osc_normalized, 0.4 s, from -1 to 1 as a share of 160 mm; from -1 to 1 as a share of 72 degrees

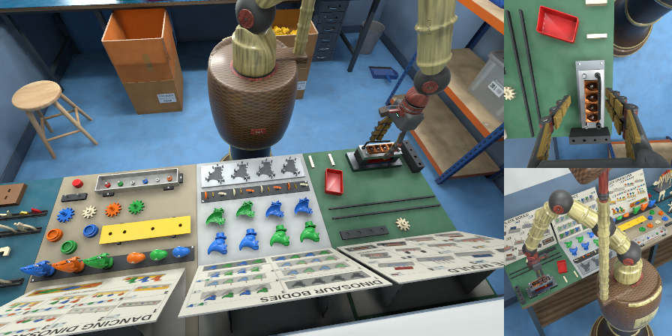R 376 427 112, 0 -3 -100, -100 0 0, 75. Base. Camera 877 -134 800, -56 10 -83, 14 99 2

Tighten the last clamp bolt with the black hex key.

[-0.112, -0.079, 0.023, -0.031, 0.000, -0.018, 0.46, 0.000, 0.000, 0.000]
